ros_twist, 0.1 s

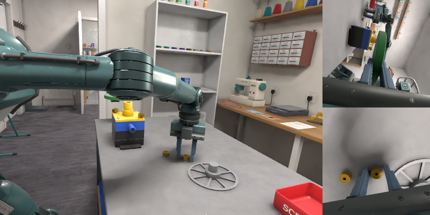R 590 -216 15, -1 0 -100, 73 -68 0, 36. L 505 303 140, -15 -99 1, 1 1 100, 16. Base. Camera 203 -714 323, 48 85 -22, 88 -48 6

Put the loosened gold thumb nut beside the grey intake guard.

right_twist: {linear: {x: 0.000, y: 0.001, z: 0.020}, angular: {x: 0.00, y: 0.00, z: 0.00}}
right_gripper: {position: 0.036}
left_twist: {linear: {x: 0.000, y: 0.000, z: 0.000}, angular: {x: 0.00, y: 0.00, z: 0.00}}
left_gripper: {position: 0.013}
cmd_vel: {linear: {x: 0.000, y: 0.000}, angular: {z: 0.00}}
